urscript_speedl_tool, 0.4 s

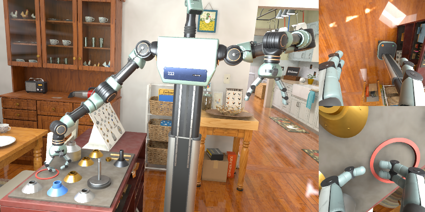R -506 646 1223, -4 100 -2, -80 -4 -59, 26, tips 0 -22 130, 12 21 131, -12 21 131. L 449 167 1009, 0 100 0, -97 0 24, 126, tips 0 75 145, 12 -74 147, -12 -74 147. Base. Camera 667, 1 21 98, 100 -5 0

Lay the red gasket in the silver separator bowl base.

speedl(in_tool([0.000, -0.001, 0.016, 0.00, 0.00, 0.00]), a=5) # right
rq_move(202) # right
set_thumb([0.000, 0.000, 0.000]) # right
set_index([0.000, 0.000, 0.000]) # right
set_middle([0.000, 0.000, 0.000]) # right
speedl(in_tool([0.000, 0.000, 0.000, 0.00, 0.00, 0.00]), a=5) # left
rq_move(0) # left
set_thumb([0.000, 0.000, 0.000]) # left
set_index([0.000, 0.000, 0.000]) # left
set_middle([0.000, 0.000, 0.000]) # left
set_base([0.000, 0.000, 0.000])
